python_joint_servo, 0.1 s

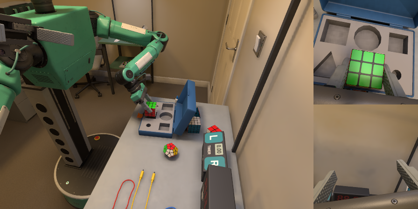R joints 32 60 32 142 -124 90 10, 439 -441 582, 100 -6 -7, -3 -93 36, 110. L joints 74 20 -103 123 -146 96 111, 475 20 92, 57 5 -82, 9 -100 0, 56. Torso joints 649. Base. Camera 680 -664 660, -19 77 -61, 97 23 -1
right.servo_j([0.550, 1.050, 0.565, 2.475, -2.156, 1.572, 0.181])
right.gripper.move(0.110)
left.servo_j([1.283, 0.349, -1.799, 2.140, -2.550, 1.676, 1.941])
left.gripper.move(0.056)
torso.move(0.649)
base.move(0.000, 0.000, 0.000)

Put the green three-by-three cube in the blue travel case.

left.servo_j([1.282, 0.349, -1.800, 2.139, -2.552, 1.675, 1.940])
left.gripper.move(0.051)
